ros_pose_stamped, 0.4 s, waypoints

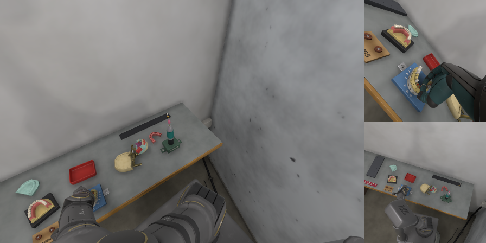R 362 259 45, 0 0 -100, 100 2 0, 0, tips 15 31 90, 16 45 92, 5 37 56. Base. Head -39 48. Camera 0 110 688, 52 -43 -74, -63 -78 0
pose: {position: {x: 0.3620, y: 0.2587, z: 0.0453}, orientation: {x: 0.701, y: 0.713, z: 0.000, w: 0.001}}
gripper: {position: 0.0000}
thumb: {thumb_x: 0.0148, thumb_y: 0.0306, thumb_z: 0.0904}
index: {index_x: 0.0161, index_y: 0.0446, index_z: 0.0920}
middle: {middle_x: 0.0049, middle_y: 0.0373, middle_z: 0.0557}
base: {forward: 0.0000, left: 0.0000, turn_left: 0.000}
head: {pan: -0.682, tilt: 0.830}

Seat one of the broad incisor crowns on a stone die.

pose: {position: {x: 0.3623, y: 0.2595, z: 0.0421}, orientation: {x: 0.703, y: 0.711, z: -0.001, w: -0.001}}
gripper: {position: 0.0006}
thumb: {thumb_x: 0.0154, thumb_y: 0.0338, thumb_z: 0.0892}
index: {index_x: 0.0170, index_y: 0.0414, index_z: 0.0908}
middle: {middle_x: 0.0049, middle_y: 0.0363, middle_z: 0.0571}
base: {forward: 0.0001, left: -0.0004, turn_left: 0.000}
